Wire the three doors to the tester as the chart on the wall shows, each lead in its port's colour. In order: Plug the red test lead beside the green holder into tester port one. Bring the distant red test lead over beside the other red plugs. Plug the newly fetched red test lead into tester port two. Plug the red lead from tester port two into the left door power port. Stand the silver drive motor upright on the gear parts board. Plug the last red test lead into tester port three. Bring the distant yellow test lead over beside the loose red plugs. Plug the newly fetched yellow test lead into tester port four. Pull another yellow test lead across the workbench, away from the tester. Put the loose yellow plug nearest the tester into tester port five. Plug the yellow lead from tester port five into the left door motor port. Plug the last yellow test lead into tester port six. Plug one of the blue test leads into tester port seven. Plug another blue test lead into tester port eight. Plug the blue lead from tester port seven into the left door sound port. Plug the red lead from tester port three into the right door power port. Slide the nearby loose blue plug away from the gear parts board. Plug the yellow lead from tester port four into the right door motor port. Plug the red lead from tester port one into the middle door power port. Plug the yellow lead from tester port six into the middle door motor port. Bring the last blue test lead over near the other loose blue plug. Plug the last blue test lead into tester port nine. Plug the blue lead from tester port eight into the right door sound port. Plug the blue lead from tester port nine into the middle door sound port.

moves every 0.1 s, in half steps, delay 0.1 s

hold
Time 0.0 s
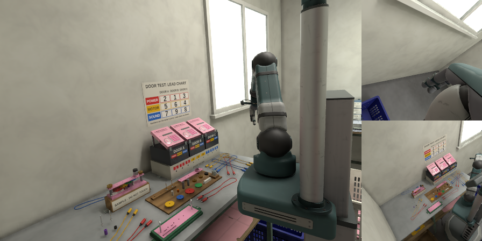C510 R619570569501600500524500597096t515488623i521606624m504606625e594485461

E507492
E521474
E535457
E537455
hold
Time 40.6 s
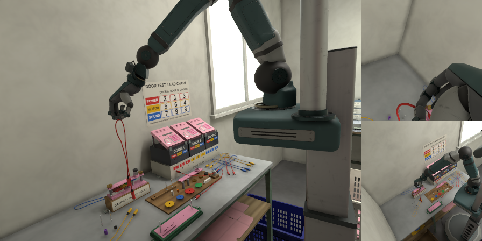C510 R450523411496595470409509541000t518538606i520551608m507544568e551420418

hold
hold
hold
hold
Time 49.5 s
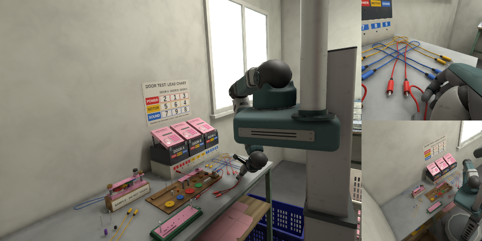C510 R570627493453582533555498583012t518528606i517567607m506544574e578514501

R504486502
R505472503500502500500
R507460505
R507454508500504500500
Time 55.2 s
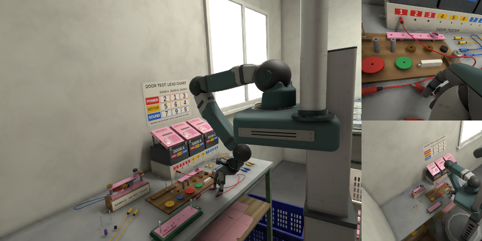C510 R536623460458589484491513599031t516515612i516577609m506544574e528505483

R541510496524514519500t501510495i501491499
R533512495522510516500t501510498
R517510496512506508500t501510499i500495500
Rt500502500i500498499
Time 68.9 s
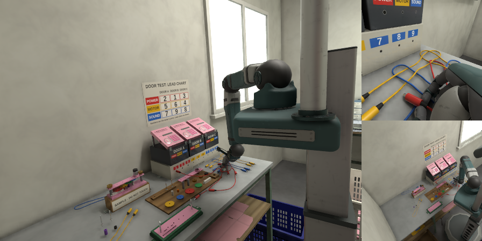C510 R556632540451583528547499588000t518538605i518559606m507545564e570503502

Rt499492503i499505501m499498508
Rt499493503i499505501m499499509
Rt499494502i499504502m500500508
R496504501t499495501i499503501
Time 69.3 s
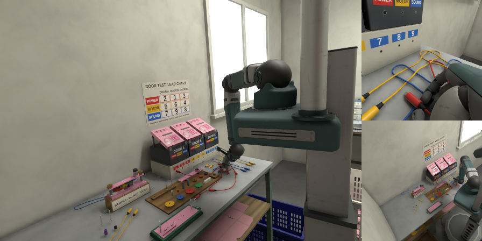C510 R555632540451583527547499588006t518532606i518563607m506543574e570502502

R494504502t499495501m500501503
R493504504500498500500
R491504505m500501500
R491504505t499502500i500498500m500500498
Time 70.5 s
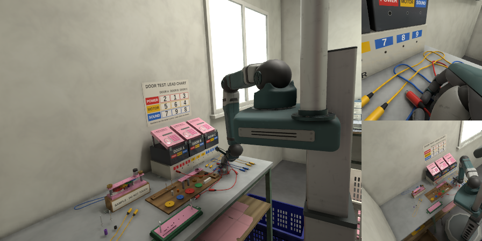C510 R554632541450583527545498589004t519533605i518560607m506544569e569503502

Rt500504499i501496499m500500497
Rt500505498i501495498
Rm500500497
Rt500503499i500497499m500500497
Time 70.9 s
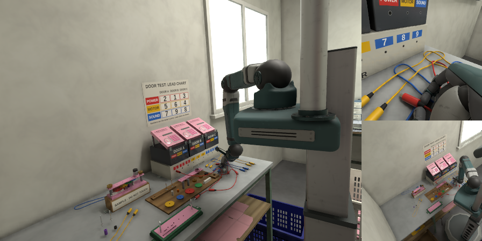C510 R554632541450583527545498589000t519537604i519557606m506544566e569503502

R499502498i500497500
Rt500503500m500501498
Ri500497500m500501498
hold
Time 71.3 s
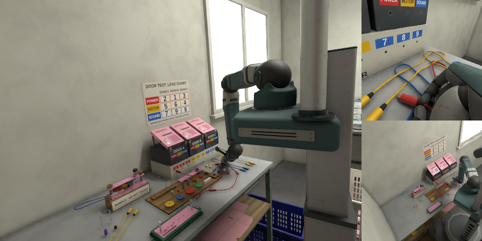C510 R553632541450583527545498589000t519539605i519555606m506545563e569503502

Rt500503499i501496499
Rt500504499
hold
Ri500496499
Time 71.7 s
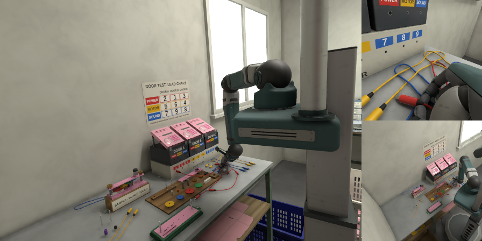C510 R553632541450583527545498589000t519540605i520555607m506545563e569503502

hold
hold
Rt500504498i501496498
Ri501496498
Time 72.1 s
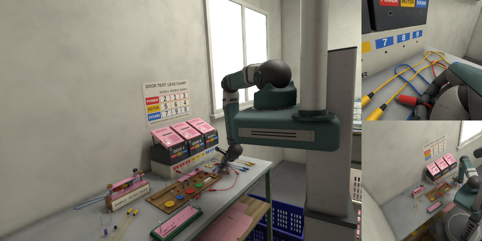C510 R553632541450583527545498589000t518541605i519553606m506545563e569503502

Rt500503499
hold
hold
Ri500496499
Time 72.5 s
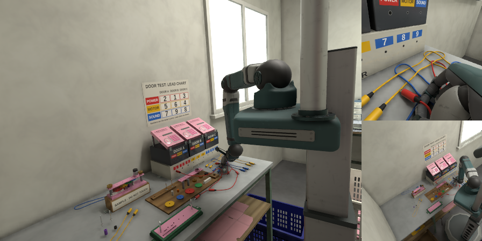C510 R554632541450583527545498589000t518541605i519553606m506545563e569503502

Rt500504498i500496498
Rt500506497i501494497
R499502498i501493497
R499492498
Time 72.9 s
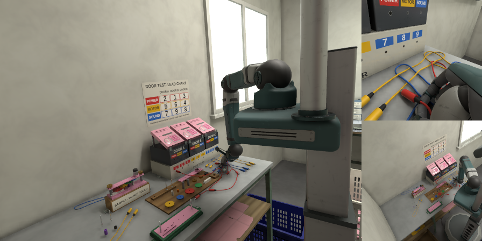C510 R553632541450583527545498589000t518541605i519553607m506545563e569503502

R499480498
R500466500
R500456500t500504498i501496498
R499450498t500503499i500497499
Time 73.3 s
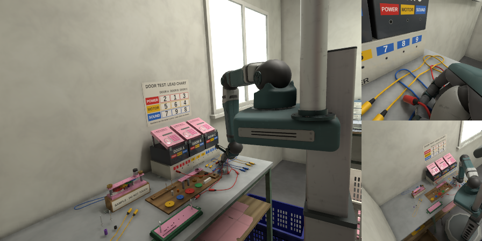C510 R554624540450583527545499589000t518541605i519552607m506545563e569496502

R499446496
R499438490m500500501
R498428483i501497498
R500430466i501496498
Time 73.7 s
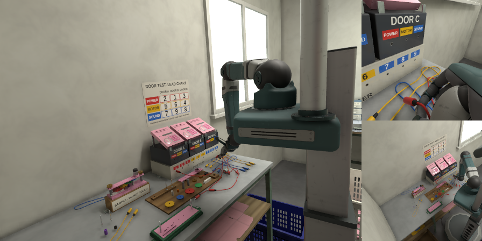C510 R554613538450583527545499589000t518541606i519552608m506545563e569483500

R501442446500498500500t501505498i501495497
R501466422t501506497
R502490408500496500500i501494497m500500499
R501508401500496500500t501507496i501493496
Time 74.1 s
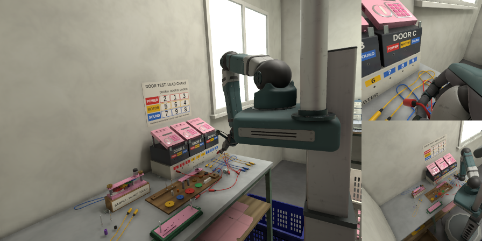C510 R554604524450583526544498590000t518541606i519552608m506545563e568476498

R500518402500496500500t501508495i502492495
R498526409498494501500
R494532417500494500500t501508496i501493495
R494540426500494500500i501493495
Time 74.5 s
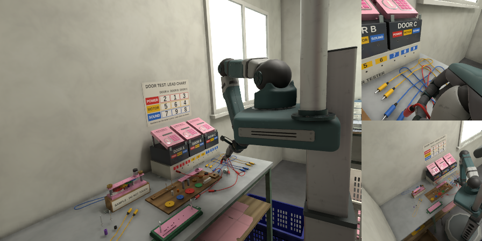C510 R554609505449583524541499591000t517541606i519552608m506545563e564487500

R492546430500494500500i502492495
R490550434500492500500
R492550436500492500500
R492542446500492500500
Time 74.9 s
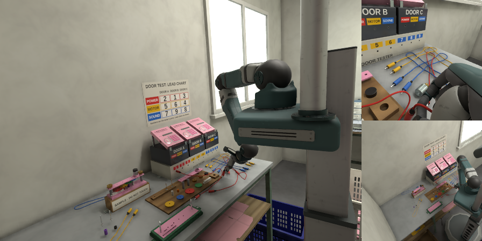C510 R553619490448583521535499594000t517541606i519552608m506545563e560505500

R494532460500494500500
R496518477
hold
R499502498500500500500
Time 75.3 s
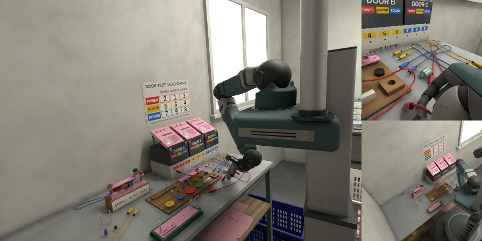C510 R552623485447583519533499595000t517541606i519552608m506545563e557512498

hold
hold
hold
R503508500t501507496i501493496
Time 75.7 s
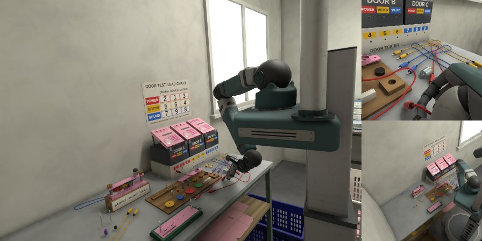C510 R552624485447583519533499595000t517541606i519552608m506545563e557512498

R506516498500502500500t501506497i501494497
R507520496t501505498i501495497
R509522498500504500500t501504498i501496497
R509522498
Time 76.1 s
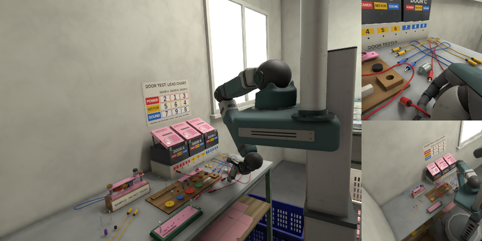C510 R554628484447582521534499594000t517541606i519552608m506545563e559516498

R507520496i501496498m500500501
R506516498500502500500t501503498
R504512499i500497498m500500502
R503506500t500503499i500497498
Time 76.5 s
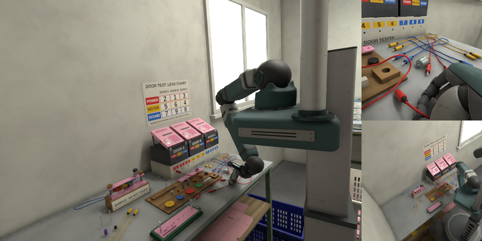C510 R555631484447582521535499593000t518541606i519552608m506545564e560520497

hold
Rm500500501
Rm500500501
hold
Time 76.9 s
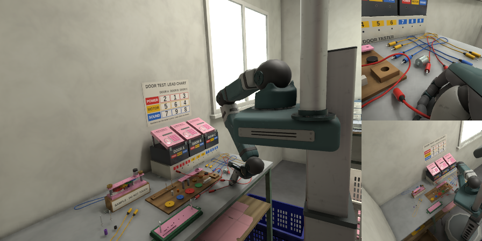C510 R555631484448583521536499593000t518541606i519552608m506544565e560520497

Rm500500501
Rt500498500i500502499m500500502
Rt500491501i499509500m500501504
Rt500487501i498513500m500500505
Rt500488501i499511500m500500504
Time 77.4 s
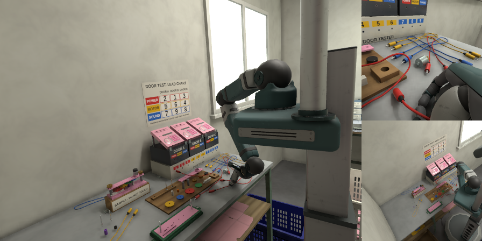C510 R555631484448583521536499593004t517534607i518560608m506545569e560520497

Ri499506500
Rt500496499m500500502
Rm500499504
Rt500498499m500499503
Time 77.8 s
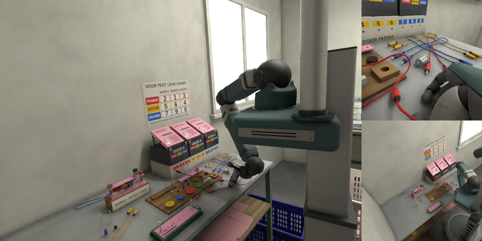C510 R555631484448583521536499593013t518527606i517566608m506544573e560520497

hold
Rt500501500
hold
hold
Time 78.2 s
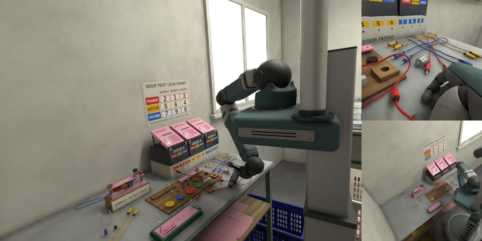C510 R555631484448583521536499593013t518527606i517566608m506543574e560520497

hold
hold
R498494501
R494486502500498500500
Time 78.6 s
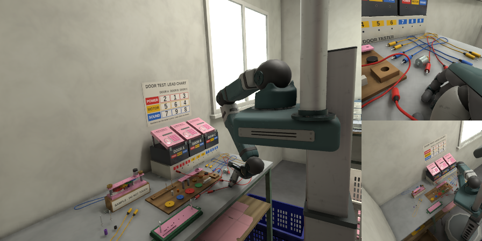C510 R555630484447582521535499594012t518528606i517566608m506543574e560520497

R491482502
R491482502500498500500
R491484502500496500500
R490484504
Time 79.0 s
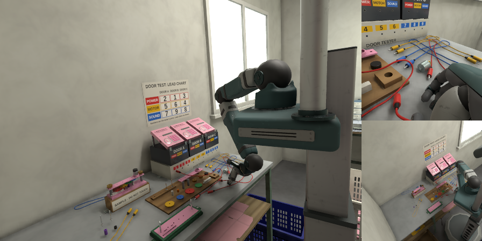C510 R553627485447583520533499594012t518528606i517566608m506543574e558516498

R491484502500496500500
R491484502
hold
hold
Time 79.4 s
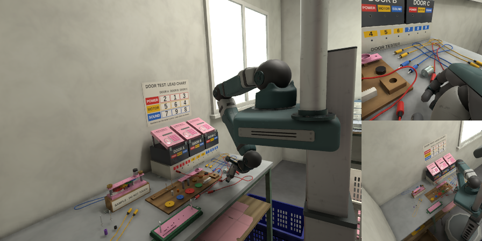C510 R551624485447583519532499595012t518528606i517566608m506543574e557512498

hold
hold
R504502499500502500500
R509506498
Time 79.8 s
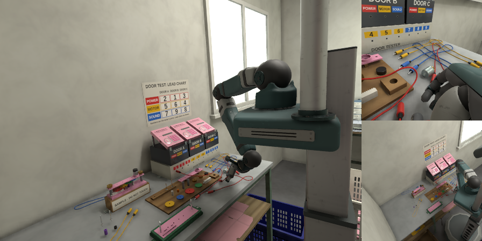C510 R552625485447582519532499595012t518528606i517566608m506543574e557513498

R512510495500504500500
R512510495500504500500
R510510496500504500500
R511510498500504500500
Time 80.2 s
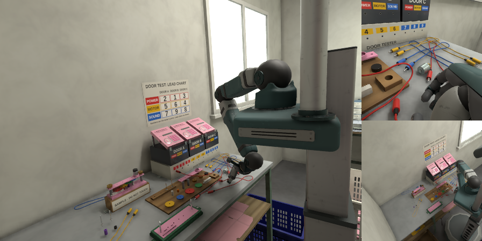C510 R554627484447582521535499594012t518528606i517566608m506543574e559516498

R513510497500504500500
R512508495500504500500
R512508495500504500500
R512510495500504500500
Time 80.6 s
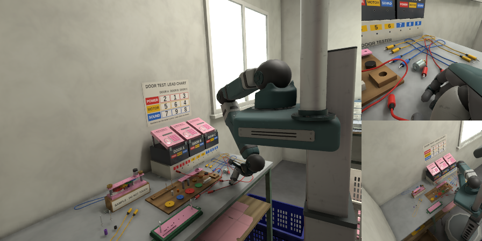C510 R557629483448582522538499593012t518528606i517566608m506543574e562519498

R513510497500504500500
R511508498500504500500
R506506498
hold
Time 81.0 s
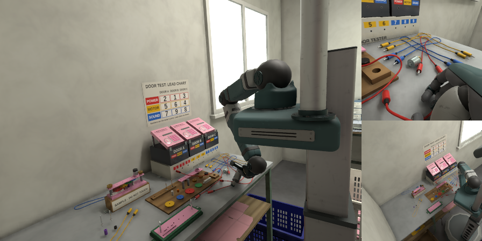C510 R559630483449582524540499592012t518528606i517566608m506543574e564521498

R500500500
hold
hold
Rt499492501i499508500
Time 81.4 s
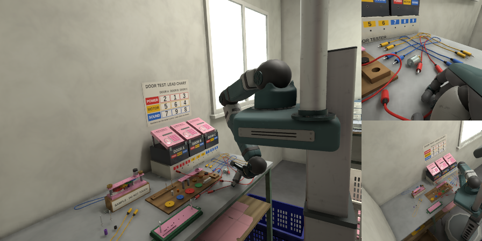C510 R559630483449582524540499592012t518528606i517566608m506543574e564521498

Rt497486507i498519510
Rt496481513i498517512
Rt497487511
Rt500491507i499509506
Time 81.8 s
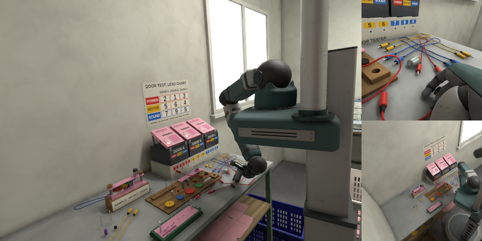C510 R559629482449582524540498592033t517514617i516581619m506543574e564520498

Ri499510504
Rt497491502i499511503
Rt495493501i498511502
Rt494493501i497511501
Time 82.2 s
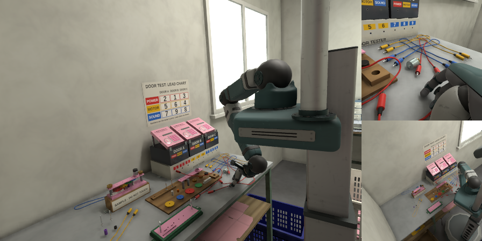C510 R559629482449582525540498592040t519509620i517584622m506543574e564520498

Rt493493500i496511500
hold
Rt492493499i496509499
Rt491494499
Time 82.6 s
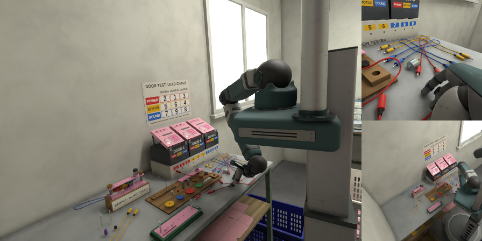C510 R559628483449582525540497592043t518508619i516588622m506543574e564520498

Ri496508499
Rt490497499
Rt490498498i496506499
Rt489499498
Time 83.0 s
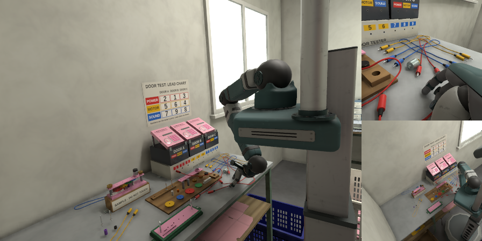C510 R559629483449582525540497592045t517507618i516590622m506543574e564520498

Rt490500498i495504499
R499512498t491500499
R496508493497498500500t492500499i495503499
R494502490497496500500
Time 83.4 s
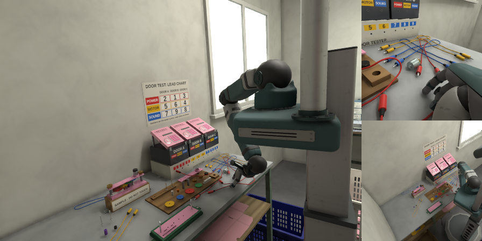C510 R558628482448582524539498592045t514508616i514593621m506543574e564520498

R491492492497496500500t494498500i496500500
R489482496497496500500i498497500
R486472502500494500500t501499501i501495500
R484470503500494500500t505501502i502496500
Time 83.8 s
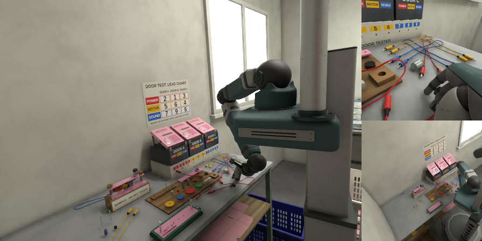C510 R556625481448583522536498593046t509506617i512591621m506543574e561517498

R487476503t506501503i503497501
R493484501500498500500i502498500
R496492501i501499500
hold
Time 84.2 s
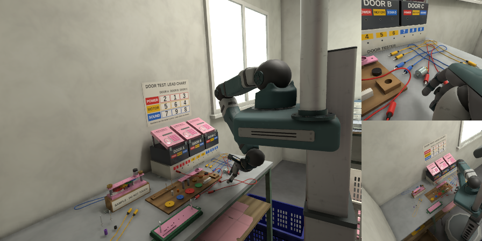C510 R554621482447582521534498594043t515507620i515587621m506543574e559513498

Rt500499500
hold
hold
R489500499510496502500t500499502i500502503
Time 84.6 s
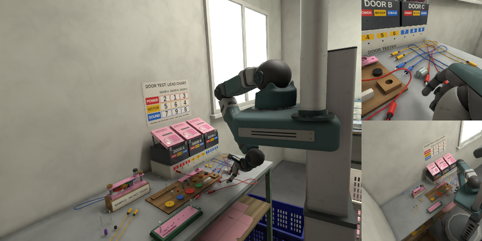C510 R554621482447582521534498594044t515506620i515587621m506543574e559513498

R479500497521492506500t502499503
R469502495530488511500t501499503
R468506494532486512500t500499502
R479518497523492509500
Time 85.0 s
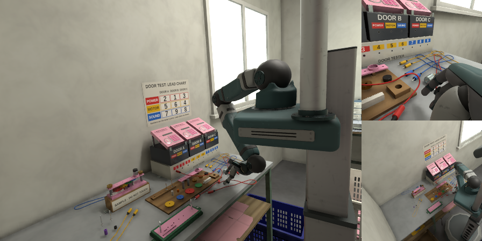C510 R549621482440574531527483595047t516504623i515589624m506543574e553524494

R497526503510500505500
R518522511503508503500
R530512516500514500500
R536506519500516500500
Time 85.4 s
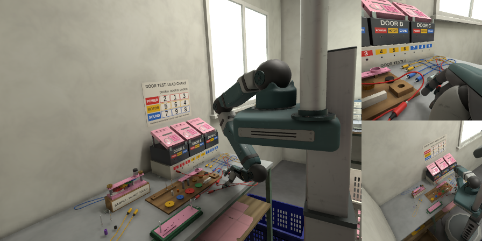C510 R551625484440571536531479593048t517504624i515589624m506543574e557529493

R535504522500516500500
R537504521500516500500t497501499
R538502520502516499500
R540502518502516499500
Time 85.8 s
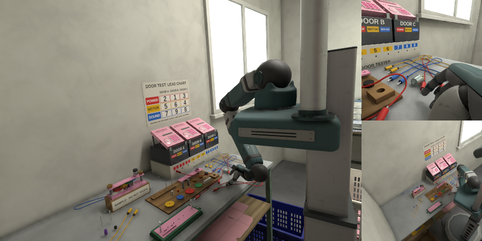C510 R559626488445571544543479588048t518504623i515589624m506543574e566529496

R540502516500516500500t495501500
R540502513499516498500
R542502511500516497500t494501500
R543502510502516499500
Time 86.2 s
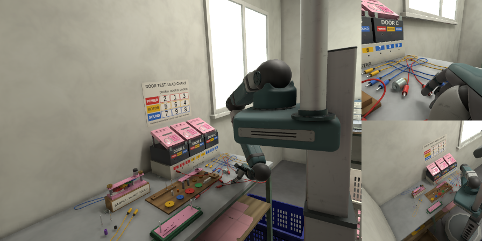C510 R566626491450572549552480583048t517504623i515589624m506543574e575528497

R541498507502516499500
R528484505502510499500t493502500
R514470504
R504466502t499500500
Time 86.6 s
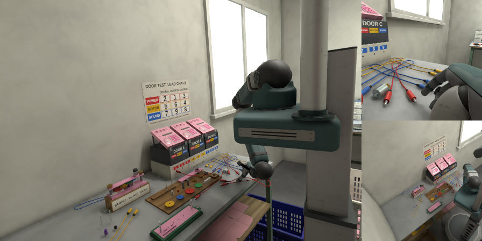C510 R572622492454571553558479579046t511505623i515589624m506543574e581526499

R502470499500500500500t503499500
R500482500t504499500
hold
R500500500
